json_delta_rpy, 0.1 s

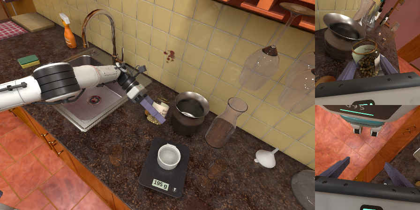R 300 54 304, 0 0 -100, 0 100 0, 128. L 611 510 118, 80 -40 -45, -8 -81 58, 70. Camera 565 48 677, 3 69 -73, 99 9 12

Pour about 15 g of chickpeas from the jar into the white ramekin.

{"left": {"position": {"x": 3.7, "y": -21.0, "z": -0.1}, "rotation": {"roll": -2.7, "pitch": 1.2, "yaw": -1.3}, "grip": 0.51}}
